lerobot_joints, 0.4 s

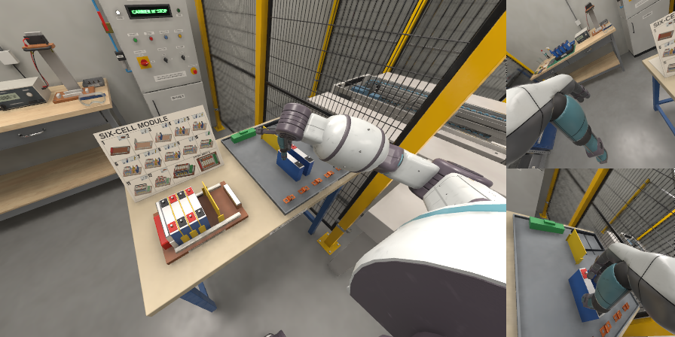R joints 45 63 -27 129 28 -104 76, 592 -414 154, 1 -10 -99, 76 -64 7, 37, tips 21 29 153, 29 86 154, 6 87 154. L joints 61 119 -41 135 77 -53 57, 456 519 330, 1 0 -100, -94 -34 0, 119, tips 21 13 152, 30 -130 154, 6 -130 154. Torso joints 507. Base. Head -28 46. Camera 169 -38 618, 61 -33 -72, -47 -88 0
{"right_j1.pos": 44.6, "right_j2.pos": 62.9, "right_j3.pos": -26.9, "right_j4.pos": 128.7, "right_j5.pos": 28.4, "right_j6.pos": -103.9, "right_j7.pos": 75.8, "right_grip.pos": 31, "right_thumb_x.pos": 21.0, "right_thumb_y.pos": 29.3, "right_thumb_z.pos": 152.6, "right_index_x.pos": 29.5, "right_index_y.pos": 86.2, "right_index_z.pos": 154.3, "right_middle_x.pos": 5.9, "right_middle_y.pos": 86.6, "right_middle_z.pos": 154.4, "left_j1.pos": 60.7, "left_j2.pos": 119.5, "left_j3.pos": -41.3, "left_j4.pos": 134.9, "left_j5.pos": 77.3, "left_j6.pos": -52.8, "left_j7.pos": 57.0, "left_grip.pos": 100, "left_thumb_x.pos": 21.4, "left_thumb_y.pos": 13.5, "left_thumb_z.pos": 151.9, "left_index_x.pos": 29.9, "left_index_y.pos": -129.6, "left_index_z.pos": 153.6, "left_middle_x.pos": 5.8, "left_middle_y.pos": -130.1, "left_middle_z.pos": 154.5, "t1.pos": 506.7, "forward.pos": 0.0, "left.pos": 0.0, "turn_left.pos": 0.0, "pan.pos": -28.0, "tilt.pos": 45.9}

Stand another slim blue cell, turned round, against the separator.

{"right_j1.pos": 45.1, "right_j2.pos": 60.5, "right_j3.pos": -25.5, "right_j4.pos": 123.6, "right_j5.pos": 26.0, "right_j6.pos": -112.6, "right_j7.pos": 85.6, "right_grip.pos": 31, "right_thumb_x.pos": 20.9, "right_thumb_y.pos": 29.5, "right_thumb_z.pos": 152.7, "right_index_x.pos": 29.4, "right_index_y.pos": 86.0, "right_index_z.pos": 154.2, "right_middle_x.pos": 5.9, "right_middle_y.pos": 85.9, "right_middle_z.pos": 154.4, "left_j1.pos": 60.7, "left_j2.pos": 119.5, "left_j3.pos": -41.3, "left_j4.pos": 135.0, "left_j5.pos": 77.3, "left_j6.pos": -52.8, "left_j7.pos": 57.0, "left_grip.pos": 100, "left_thumb_x.pos": 21.3, "left_thumb_y.pos": 13.5, "left_thumb_z.pos": 151.9, "left_index_x.pos": 30.0, "left_index_y.pos": -129.5, "left_index_z.pos": 153.6, "left_middle_x.pos": 5.8, "left_middle_y.pos": -130.1, "left_middle_z.pos": 154.5, "t1.pos": 506.5, "forward.pos": -0.2, "left.pos": -0.2, "turn_left.pos": 0.0, "pan.pos": -27.9, "tilt.pos": 45.9}
